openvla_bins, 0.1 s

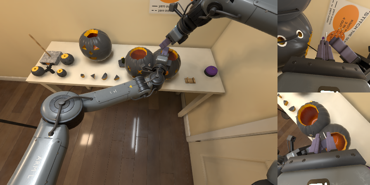R 130 -248 552, -41 12 90, 61 -70 37, 20. L 146 -228 576, 33 -85 41, -6 -45 -89, 2. Base. Camera 635, 0 -46 -89

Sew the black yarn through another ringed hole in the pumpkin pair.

131 129 127 112 136 162 55 128 128 128 131 117 132 0 128 128 128
